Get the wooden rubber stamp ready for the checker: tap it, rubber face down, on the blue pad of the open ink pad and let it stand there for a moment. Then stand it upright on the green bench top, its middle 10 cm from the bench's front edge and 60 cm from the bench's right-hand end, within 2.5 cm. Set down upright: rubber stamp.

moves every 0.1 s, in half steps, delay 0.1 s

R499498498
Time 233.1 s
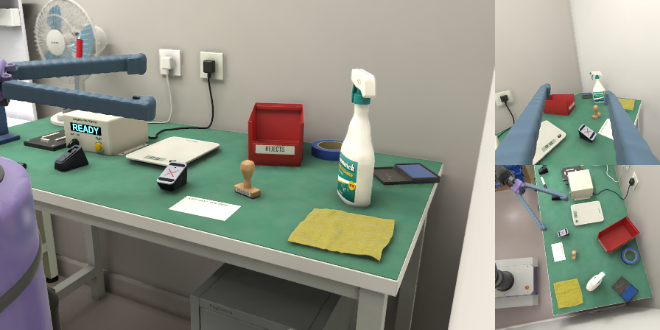C520 R450544498596507528525527407190e360430451

R508500497498498501500
R519506495495496504489
R537512492490492510500
R550516489485486514480
R556518487482482519500
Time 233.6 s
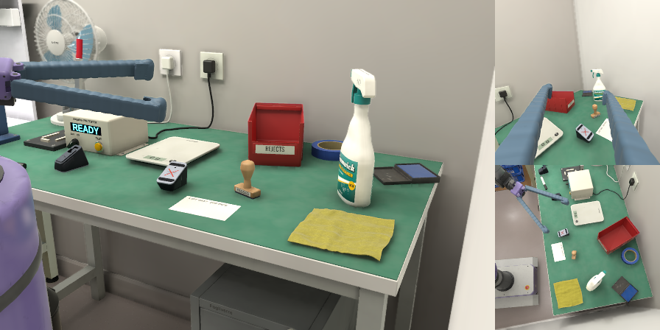C520 R457547497593515534530522407164e365424450

R553520487479482521473
R551520488476482521500
R547518489477482520471
R545518490479482521500
R545518490477480523472
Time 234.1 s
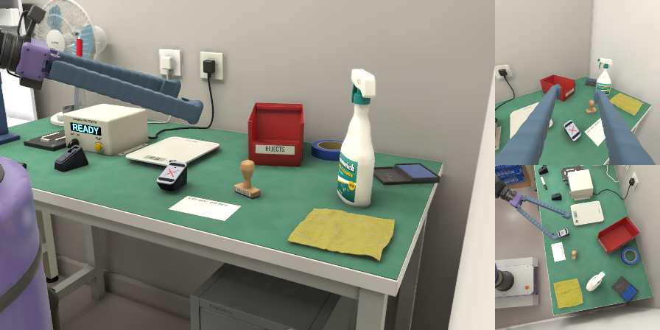C520 R470553494581538545544510411114e387404445

R544520489477480523500
R544520489477480523476
R544520489477482520500
R544518489480482520500
R543520490482482519495
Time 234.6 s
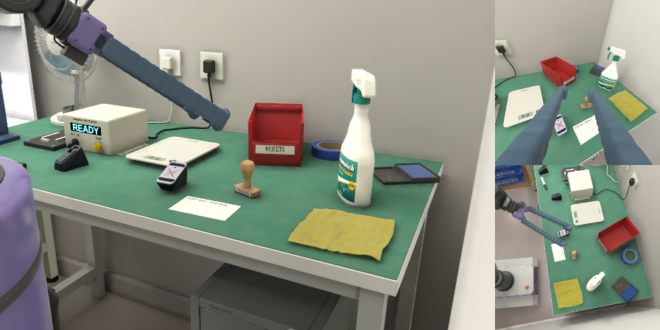C520 R483559492563561548559503419075e417386433

R546520487481484517500
R546522487482484516500
R546522487487488513500
R549522488492492509500
R538518491
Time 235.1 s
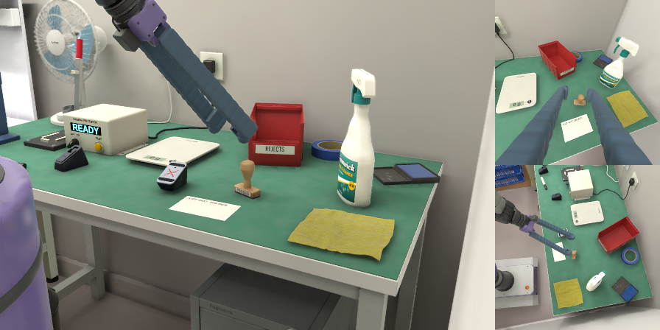C520 R495566489549575545568500427070e441380423

R527512492
R512504496500500500500
hold
hold
R497498500
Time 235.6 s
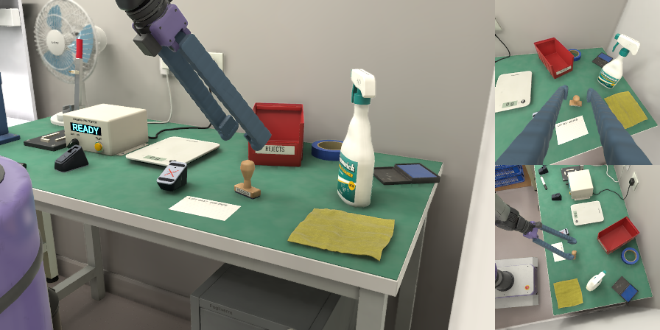C520 R499568488548576545569500427070e445381424

hold
hold
R499496498
R499494498
hold
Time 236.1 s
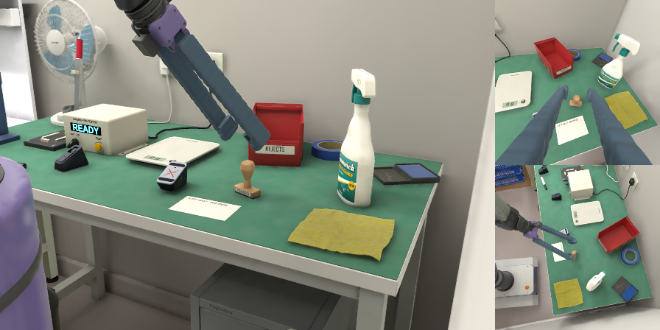C520 R499568488548575545569500427070e445381424

hold
hold
R502512499
R504530502
R508552507
R509564508
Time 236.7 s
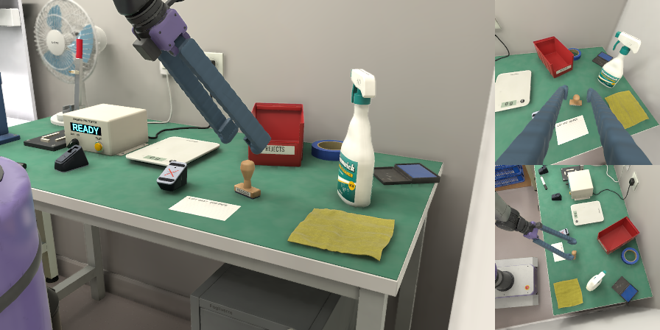C520 R499571488548576545569500427070e446384427

R509562505
R508550507
R505534504
R504520502
R502510499
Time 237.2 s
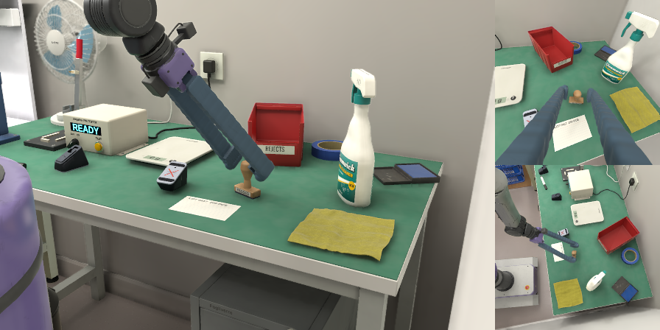C520 R502586490548575545569500427070e452399442

hold
hold
R499496498500500500460
R499496498500500500460
R499496498500500500460
